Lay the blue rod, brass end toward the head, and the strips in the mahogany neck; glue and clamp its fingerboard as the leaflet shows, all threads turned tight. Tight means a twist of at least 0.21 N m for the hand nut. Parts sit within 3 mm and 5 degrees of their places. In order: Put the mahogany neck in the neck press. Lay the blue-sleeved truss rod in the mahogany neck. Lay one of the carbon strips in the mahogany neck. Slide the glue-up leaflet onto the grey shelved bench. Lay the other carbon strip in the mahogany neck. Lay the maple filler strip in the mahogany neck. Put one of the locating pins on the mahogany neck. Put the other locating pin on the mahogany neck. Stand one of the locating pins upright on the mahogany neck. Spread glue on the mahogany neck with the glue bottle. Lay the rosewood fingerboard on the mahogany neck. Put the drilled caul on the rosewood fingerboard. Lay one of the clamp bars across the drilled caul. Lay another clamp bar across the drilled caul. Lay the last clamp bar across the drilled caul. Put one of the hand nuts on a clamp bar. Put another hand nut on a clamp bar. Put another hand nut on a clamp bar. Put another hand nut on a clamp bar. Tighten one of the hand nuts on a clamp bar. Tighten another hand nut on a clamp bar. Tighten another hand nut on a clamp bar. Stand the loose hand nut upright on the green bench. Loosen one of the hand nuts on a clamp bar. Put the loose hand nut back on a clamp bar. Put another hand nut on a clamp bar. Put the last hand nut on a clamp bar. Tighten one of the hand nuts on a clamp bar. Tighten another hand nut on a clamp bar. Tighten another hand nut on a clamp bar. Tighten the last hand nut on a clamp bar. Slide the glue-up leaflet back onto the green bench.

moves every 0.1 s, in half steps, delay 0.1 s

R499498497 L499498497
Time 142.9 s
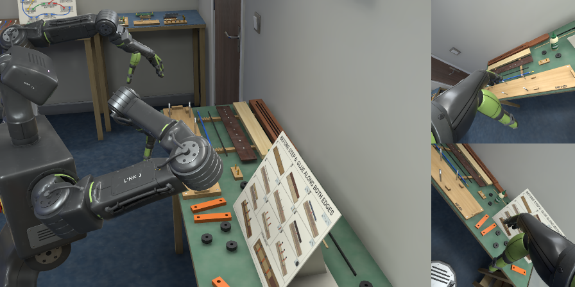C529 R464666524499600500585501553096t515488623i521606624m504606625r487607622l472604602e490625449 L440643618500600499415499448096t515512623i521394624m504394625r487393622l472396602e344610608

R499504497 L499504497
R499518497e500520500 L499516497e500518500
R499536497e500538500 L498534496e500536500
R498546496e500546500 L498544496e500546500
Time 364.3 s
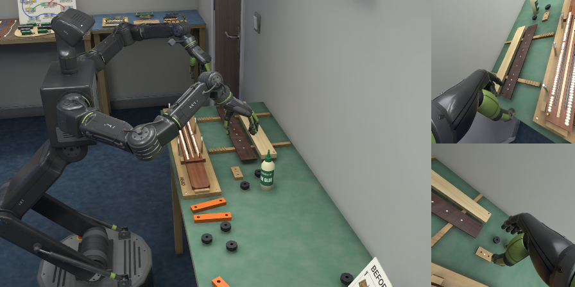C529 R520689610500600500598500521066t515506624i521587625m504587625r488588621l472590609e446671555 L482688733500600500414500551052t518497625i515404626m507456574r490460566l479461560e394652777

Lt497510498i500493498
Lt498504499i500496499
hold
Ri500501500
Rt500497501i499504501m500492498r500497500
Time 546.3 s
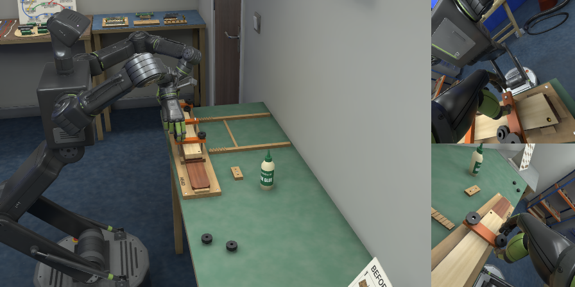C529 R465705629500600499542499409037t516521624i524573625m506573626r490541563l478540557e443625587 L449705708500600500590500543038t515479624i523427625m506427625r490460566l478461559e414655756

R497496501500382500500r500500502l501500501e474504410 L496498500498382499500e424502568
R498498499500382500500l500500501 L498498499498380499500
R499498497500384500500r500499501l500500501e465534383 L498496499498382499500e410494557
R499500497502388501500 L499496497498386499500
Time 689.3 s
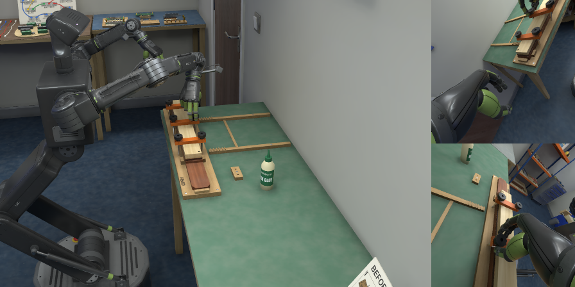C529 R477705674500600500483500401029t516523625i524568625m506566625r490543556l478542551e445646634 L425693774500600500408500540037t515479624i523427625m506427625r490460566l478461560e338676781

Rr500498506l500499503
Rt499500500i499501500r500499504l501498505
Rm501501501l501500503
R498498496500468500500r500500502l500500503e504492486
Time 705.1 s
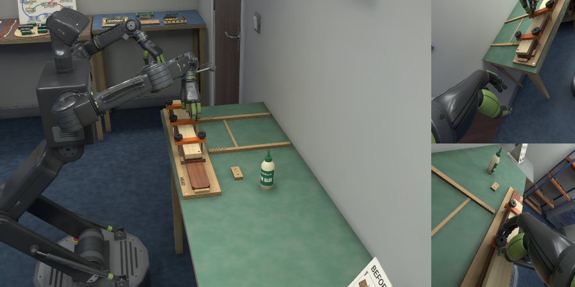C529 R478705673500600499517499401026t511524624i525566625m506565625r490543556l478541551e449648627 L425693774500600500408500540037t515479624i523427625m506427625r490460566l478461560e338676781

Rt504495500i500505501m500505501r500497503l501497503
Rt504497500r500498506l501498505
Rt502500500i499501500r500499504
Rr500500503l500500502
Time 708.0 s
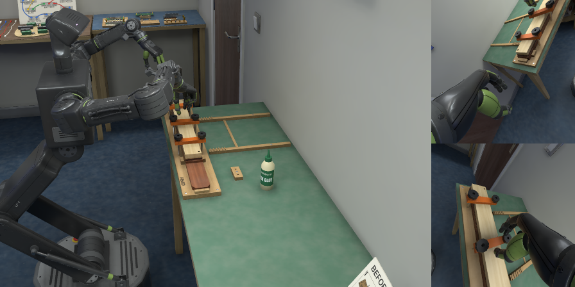C529 R466697671501600498543501590038t515520625i523573625m506573625r490540566l479539559e451648572 L425693774500600500408500540037t515479624i523427625m506427625r490460566l478461560e338677781

R486500496501410503500
R485500498500408500500
R485500498500408500500
R486498496500408500500e519524564
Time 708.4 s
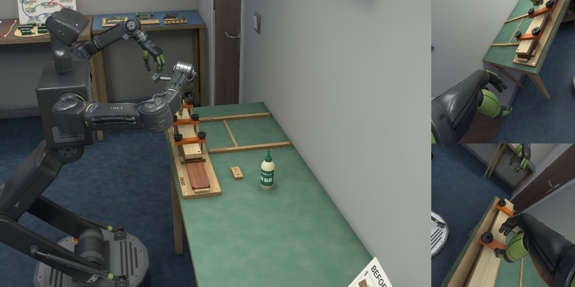C529 R463697671500600499477501597038t515520625i523573625m506573625r490540566l479539559e454659575 L425693774500600500408500540037t515479624i523427625m506427625r490460566l478461560e338677781

R484498495500408500500e516516569
R484498495500408500500e511506576
R484500495500408500500e508494581
R484500495498410499500e504492583
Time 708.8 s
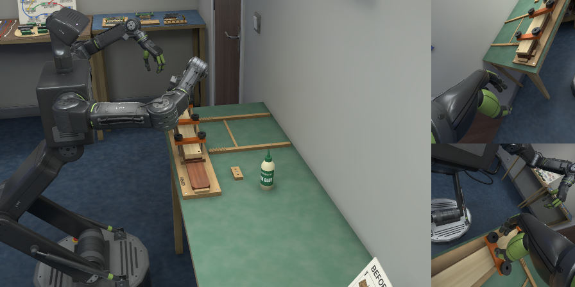C529 R460696670500600500421500561038t515520625i523573625m506573625r490540566l479539559e457663589 L425693774500600500408500540037t515479624i523427625m506427625r490460566l478461560e338676781

R486496496498410499500e498492579
R487500494498416499500e493474571
R489500495498428499500e490462557
R492504495498448499500e490466539
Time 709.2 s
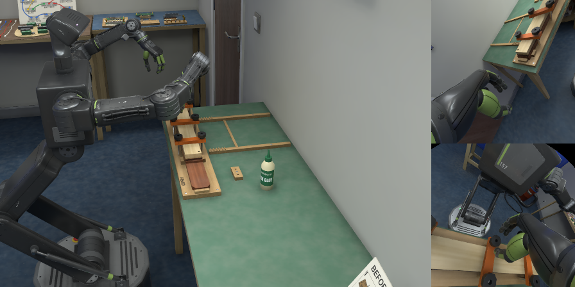C529 R457697670499600500400499499038t515520625i523573625m506573625r490540566l479539559e457660604 L425693774500600500408500540037t515479624i523427625m506427625r490460566l478461560e338677781

R493514496500472500500e494482520
R498516496501490498500
R500508496
R499502497
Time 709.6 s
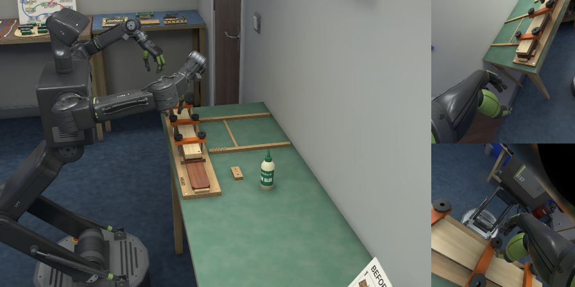C529 R456699669500600500403500474038t515520625i523573625m506573625r490540566l479539559e456656609 L425693774500600500408500540037t515479624i523427625m506427625r490460566l478461560e338677781

hold
hold
hold
hold
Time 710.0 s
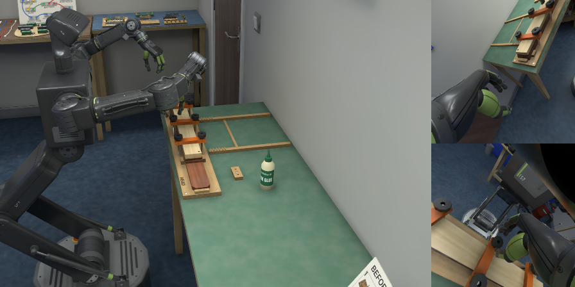C529 R456700669500600500403500474038t515520625i523573625m506573625r490540566l479539559e456656609 L425693774500600500408500540037t515479624i523427625m506427625r490460566l478461560e338677781

R499506497
R497516498
R497520498
R499518497t500507500i500496501m500495500
R499510497
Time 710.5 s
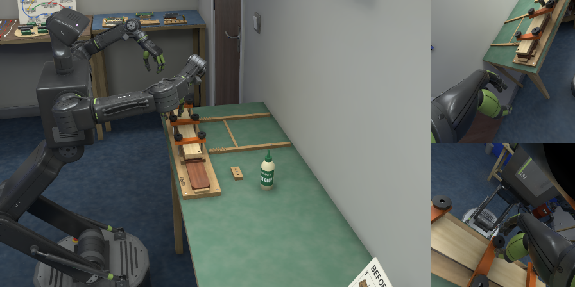C529 R456703669500600500403500474038t515520625i523573625m506573625r490540566l479539559e456658609 L425693774500600500408500540037t515479624i523427625m506427625r490460566l478461560e338677781

Rt500506500i500495500m500495500
Rt501500499i500494499m500495499
Rt501506498i500497499m500499499
Rt501511498i500496499m500498499r500500498l500501498
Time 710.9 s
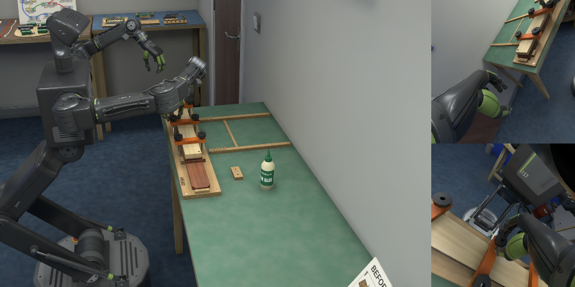C529 R456704669500600500403500474028t514524625i524567625m506567625r490540566l479539559e456659609 L425693774500600500408500540037t515479624i523427625m506427625r490460566l478461560e338677781

Rt501517497i499495499m500496499r500500497l500500497
Rt501517496i499494498m500495498
R497498498499506502500r500500497l501500498
R497498498500548500500t502516496r500500497l501501498e504498464
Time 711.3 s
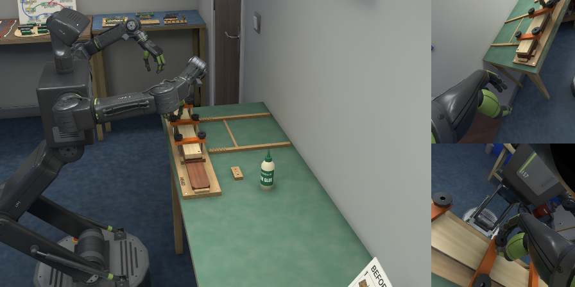C529 R456704669500600500403500475025t514525625i523566625m506566625r490540563l479539557e456659609 L426693774500600500408500540037t515479624i523427625m506427625r490460566l478461560e338677781

R497498498500594500500l501501498
R498498496500614500500r500500497l500500498e502496400
R498498496502618501500e493486391
R498498499503620499500t506515496i499495499r500501497l500500498
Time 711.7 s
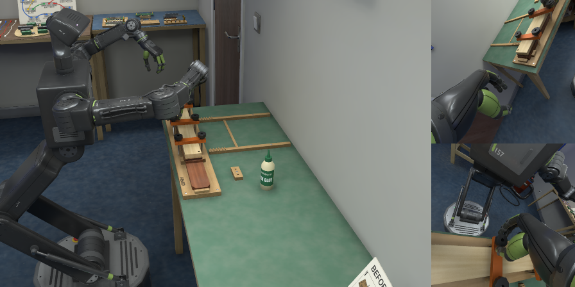C529 R456704669501600499405501530025t511526624i524565625m507567624r491540560l479540554e457658595 L426693773500600500408500540037t515479624i523427625m506427625r490460566l478461560e338677781

R498498499503618499500e475464404
R499498497503608499500
R499498497503596499500t507514497i499494499m499494498r499501499l500501499e468438449
R498496499503586499500
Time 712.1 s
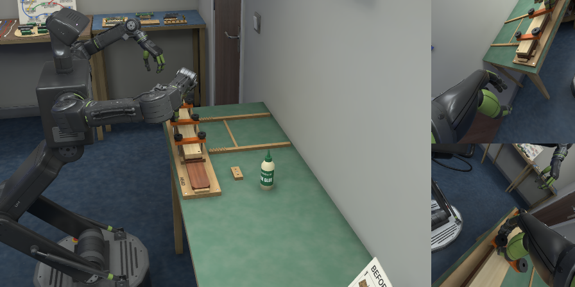C529 R456705669500600499460502592024t512527624i524566625m507567624r491541557l479540552e453651575 L425693773500600500408500540037t515479624i523427625m506427625r490460566l478461560e337676781

R497496498502574501500e463410498
R497496498502564501500i498493498r500501499l500501499
R498496499500562500500
R498496499501560498500
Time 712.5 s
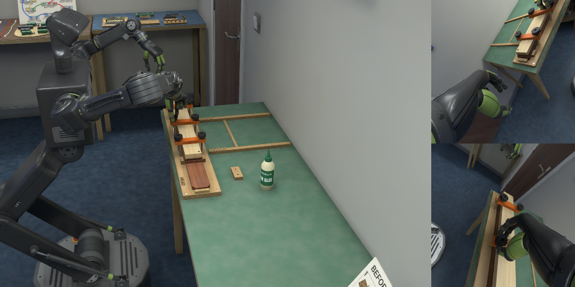C529 R456705669500600499516501599024t513527624i524566625m506567624r490542557l478541552e445634573 L425693774500600500408500540037t515479624i523427625m506427625r490460566l478461560e338677781

R498498496501560498500e472442537
R499498497500560500500e495484523
R502496497500562500500e515514517
R502496497500574500500e523520531
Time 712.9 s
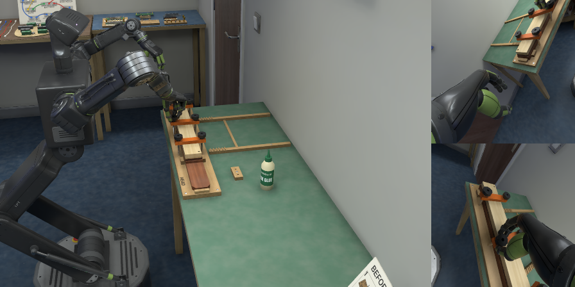C529 R457705669500600499557500582024t514528624i524566625m506567625r490542556l478542551e440623579 L425693774500600500408500540037t515479624i523427625m506427625r490460566l478461560e338676781

R502498497500594500500
R501498498500610500500
R499496497500618500500e486470616
R500498496500618500500
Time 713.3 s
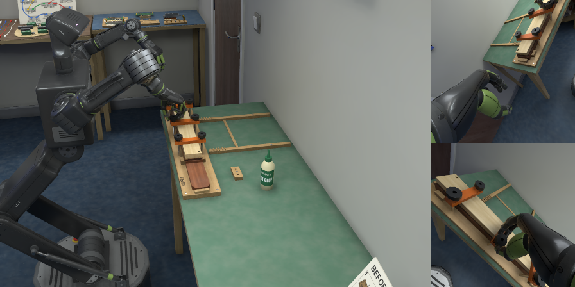C529 R457705669500600500595500530024t516527624i524566625m506566624r490542556l478542551e443623592 L425693774500600500408500540037t515479624i523427625m506427625r490460566l478461560e338676781

R500498496498618499500e482494611
R499498494498620499500e493516597
R498498496500620500500e527562569
R498498496500608500500t501507498i499496499m500497499e548594540
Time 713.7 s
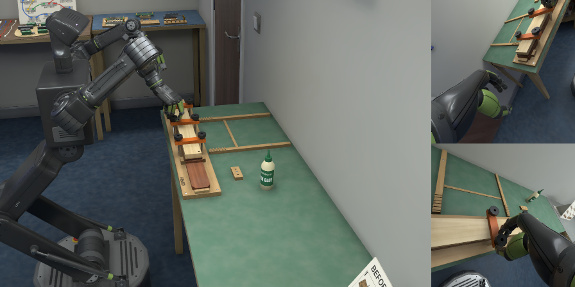C529 R456705669501600500584499446024t515527624i524566625m506566624r490542556l478542551e440622614 L425693774500600500408500540037t515479624i523427625m506427625r490460566l478461560e338676781

R499500494499584502500t500501500i500499500m500499500e542588524
R499498494499566502500t501498500i500502500m500502500e523560519
R498498496500560500500t502497500i500504500m500505500e493504526
R498500499500546500500t502495500i500506500m500506500r500499502l500499501e470462533
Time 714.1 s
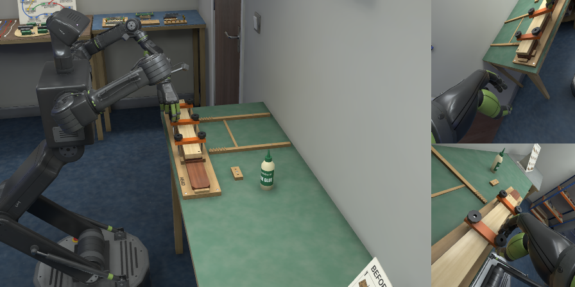C529 R456704669500600499533499405027t513525625i524567625m506566624r490542556l478542551e448638620 L426693773500600500408500540037t515479624i523427625m506427625r490460566l478461560e338676781

R500498500501524498500i500504500m500504501r500499504l500499504
R499498497501506498500l500499503
Rt500500499r500499506l501499505
R500498496t500501500m501501500r500499505l500500503
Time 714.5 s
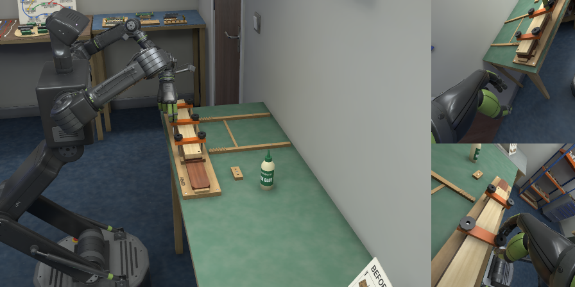C529 R456705669500600499511499401037t515520625i524572625m506572625r490541559l478541554e444634624 L425693774500600500408500540037t515479624i523427625m506427625r490460566l478461560e338676781

Rr500499504l500500503
R498498499500492500500r500500502
R499498497500450500500r500500502e520524480
R500498496500406500500l501500501
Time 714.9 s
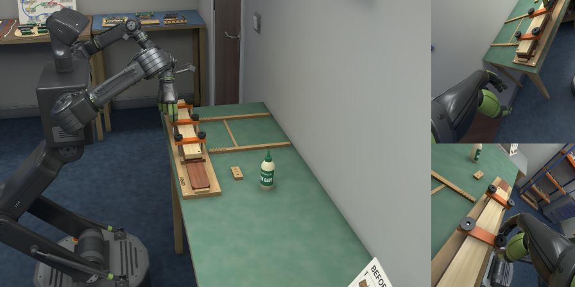C529 R456705669500600499514499401037t515521625i524572625m507573625r490540565l478540558e444633623 L425693774500600500408500540037t515479624i523427625m506427625r490460566l478461560e338676781

R500498496500386500500
R499496497500384500500l500499501
R498496499500384500500l500499501
R498498499500382500500
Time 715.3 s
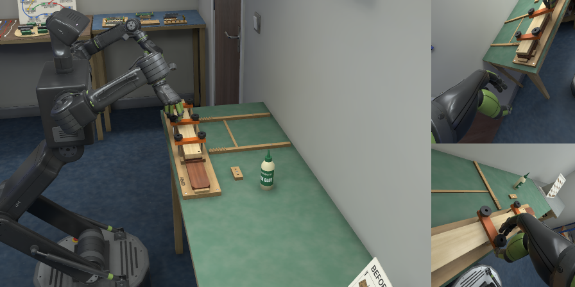C529 R457705668500600499579499439037t515521625i524572625m507573625r490540566l479540559e448634612 L425693774500600500408500540037t515479624i523427625m506427625r490460566l478461560e338676781

R498498499500382500500e507504398
R499500497500384500500
R499498497502388501500e501528390
R499498497502392501500
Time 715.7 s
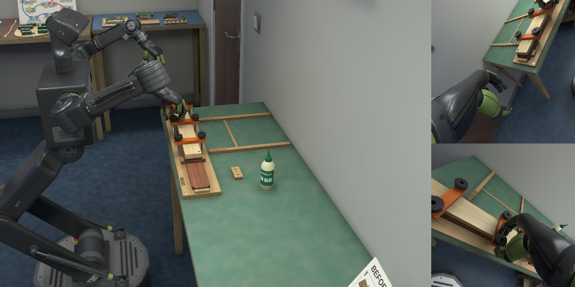C529 R457705669500600498598500522037t515521625i524572625m507573625r490540566l478539559e450635591 L425693774500600500408500540037t515479624i523427625m506427625r490460566l478461560e338677781

R499500497502402501500
R499500497502414501500e495532440
R501498498502420501500
R500498500502422501500
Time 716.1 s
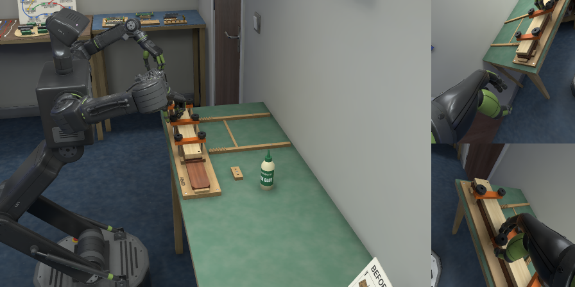C529 R456705669500600498557501582037t515521625i524572625m507573625r490540566l478539559e449643573 L425693773500600500408500540037t515479624i523427625m506427625r490460566l478461560e338676781

R500498500502424501500e510552485
R501500498502424501500
R502500497500420500500
R499498497500414500500
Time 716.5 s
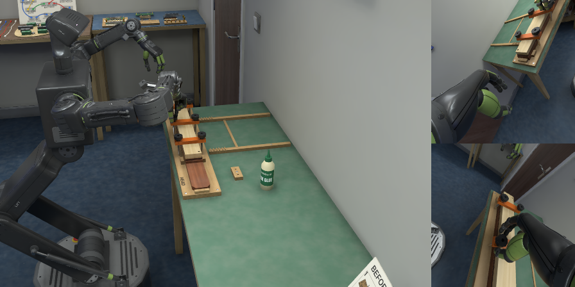C529 R456705669500600499503501600037t515521625i524572625m507573625r490540566l478539559e451652569 L425693774500600500408500540037t515479624i523427625m506427625r490460566l478461560e338677781

R498500499500408500500
R498500499500396500500
R498498499500386500500e521524591
R497498498500382500500
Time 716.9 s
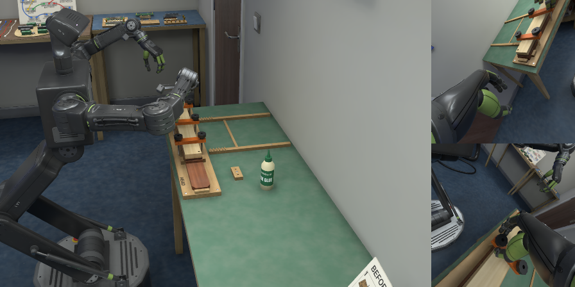C529 R456705669500600499439501579037t515521625i524572625m507573625r490540566l478539559e456663580 L425693774500600500408500540037t515479624i523427625m506427625r490460566l478461560e338677781

R497498498500380500500t500506500i500495500m500495500e508502614
R497498498498380499500e500490616
R499498497499392497500t500506500i500495500m500495500e494480600
R499500497499436497500t499500499i500495500m500495500
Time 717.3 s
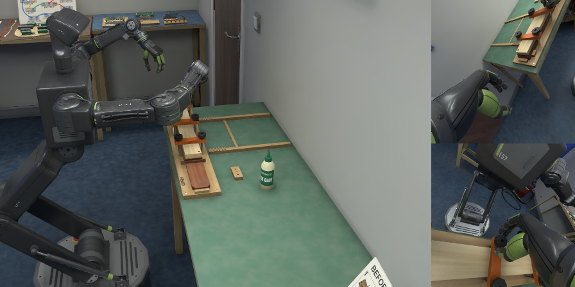C529 R456704669499600500400499502031t516523625i524569625m507569625r490540566l478539559e457664602 L426693774500600500408500540037t515479624i523427625m506427625r490460566l478461560e338676781

R498498496498490499500t499504499i500499500m500499500
R498498496498550496500t500509498i499498499m499499499r500500499l500500499
R499500497499596497500t500515497i499496499m499497498r500500497l501500497e505498421
R500500496500616500500t502517496i499495498m500495498
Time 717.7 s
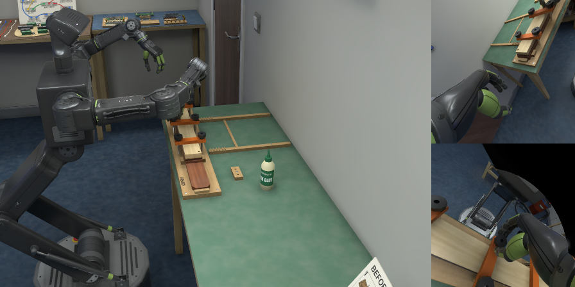C529 R456704669500600500400500490027t515524625i524566625m506566625r490540566l478539559e457663605 L425693774500600500408500540037t515479624i523427625m506427625r490460566l478461560e338676781

R499498494500620500500i499494498r500500497l501501497
R498498496500620500500t507515496i499493498m500494498r500500497l501500498e486484394
R498498496500616500500t508514497r500500497l500500498
R498496496501606498500t509514497r500500497l500500498e475458423
